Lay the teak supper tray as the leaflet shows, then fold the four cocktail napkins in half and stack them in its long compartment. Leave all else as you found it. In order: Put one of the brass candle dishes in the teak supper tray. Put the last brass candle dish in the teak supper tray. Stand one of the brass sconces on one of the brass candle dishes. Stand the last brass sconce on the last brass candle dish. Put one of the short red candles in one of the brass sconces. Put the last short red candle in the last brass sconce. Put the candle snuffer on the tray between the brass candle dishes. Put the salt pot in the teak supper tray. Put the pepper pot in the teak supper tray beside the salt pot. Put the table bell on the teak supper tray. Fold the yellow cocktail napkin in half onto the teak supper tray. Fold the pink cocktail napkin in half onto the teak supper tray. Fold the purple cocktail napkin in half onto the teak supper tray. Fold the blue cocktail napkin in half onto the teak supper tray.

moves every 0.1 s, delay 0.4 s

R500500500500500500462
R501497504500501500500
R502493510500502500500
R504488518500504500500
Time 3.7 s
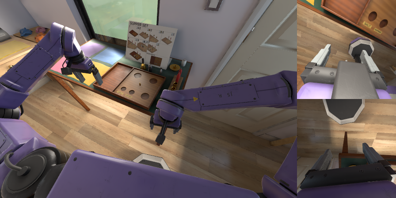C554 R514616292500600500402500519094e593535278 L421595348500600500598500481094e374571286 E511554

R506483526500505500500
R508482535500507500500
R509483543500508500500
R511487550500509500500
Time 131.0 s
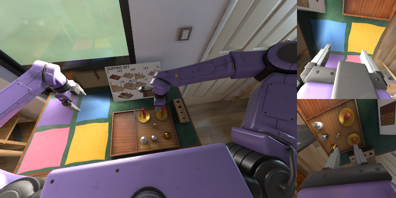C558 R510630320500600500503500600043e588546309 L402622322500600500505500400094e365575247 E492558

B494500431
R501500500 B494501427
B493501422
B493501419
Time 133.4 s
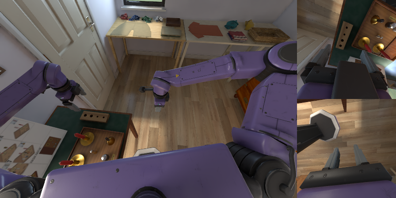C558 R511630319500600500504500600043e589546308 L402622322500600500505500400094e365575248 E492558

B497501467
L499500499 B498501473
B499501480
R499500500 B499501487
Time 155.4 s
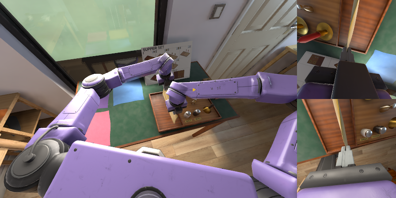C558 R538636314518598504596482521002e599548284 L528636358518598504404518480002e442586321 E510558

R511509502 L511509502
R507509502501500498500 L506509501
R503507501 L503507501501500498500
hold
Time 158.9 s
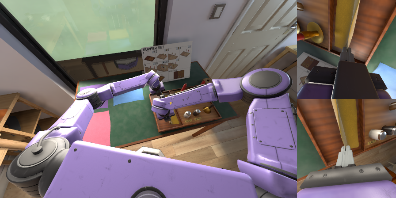C558 R531657312536593508591463519002e579558298 L521657356536593508409537481002e426602315 E510558

R489514498500500498500 L489515498500500498500
R489513498500500498500 L489513498500500498500
R489512498501500498500 L489512498500500498500
R490510498501500498500 L490510498
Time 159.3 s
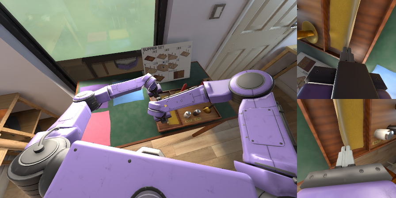C558 R527662311538592508590461519002e574561299 L517661355538592508410539481002e422605313 E510558

R492508498 L492508498501500498500
hold
hold
R499501499 L499501499500500500500
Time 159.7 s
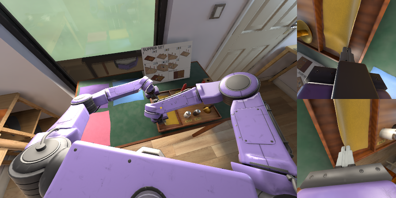C558 R524666311540591508589459519002e568565301 L514666355540591508411541481002e418608310 E510558

L500500500
hold
hold
hold
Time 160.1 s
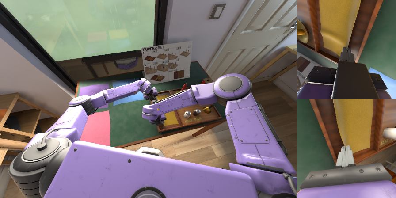C558 R522668310541591509589458519002e566567301 L512668354542590509412543481002e416609309 E510558

R500500500500500500513 L500500500500500500513
hold
hold
hold
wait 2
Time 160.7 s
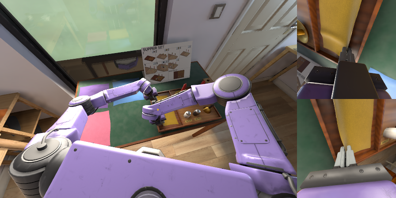C558 R521668310541591509589458519015e566567301 L512668354541591509411542481015e416609309 E510558

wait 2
R498497500 L498497499
R496495499 L496494499
R494491498 L493490498
R492489498 L491488498
R490487498 L489486497
R488485498 L487484497500500501500
R486483497499500501500 L484482497
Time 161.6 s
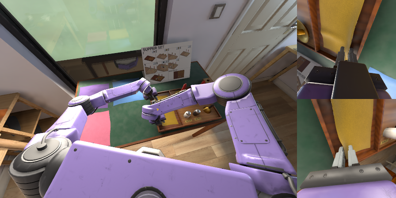C558 R521667310541591509589458519015e565566301 L511667354541591509411542481015e416609309 E510558

R484482496 L482480497499499502500
R482480497499499503500 L478479497499498504500
R479479498499497505500 L475478498498497506500
R477477500498496507500 L471478498497496508500
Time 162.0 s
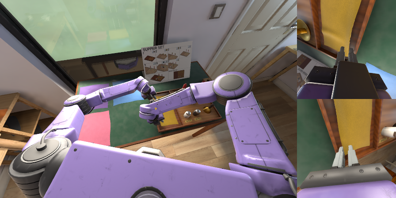C558 R518663309541591509589458519015e564565301 L508663353541591509411542481015e412607309 E510558

R476477501497495509500 L468478499497495509500
R476477502497495510500 L468479499497495510500
R477478502497495510500 L469480499497495510500
R478480502498495509500 L471481499497495509500
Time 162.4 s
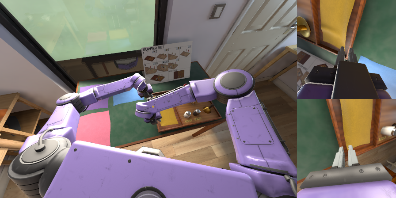C558 R512657309538592509590461521015e563562301 L501656352537592509410538479015e407603309 E510558

R479481501498495508500 L474482499497495508500
R481483501498495507500 L476484500497496507500
R484485501498496507500 L479485500498496506500
R486487501498497506500 L482488499498497506500
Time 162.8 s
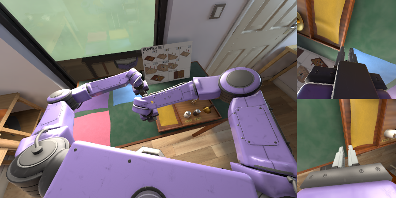C558 R505650309528596508592471527015e564560301 L492650352528596508408529473015e402597309 E510558

R489489501498497505500 L485490499499497505500
R492492501 L490493499
hold
L497498500
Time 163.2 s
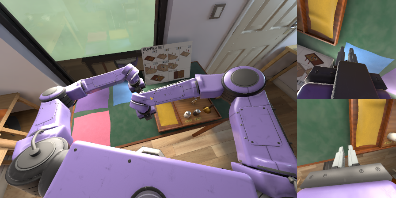C558 R499645310520598507592479532015e565558300 L484645352520598507408521468015e400592309 E510558

hold
hold
hold
B500500503
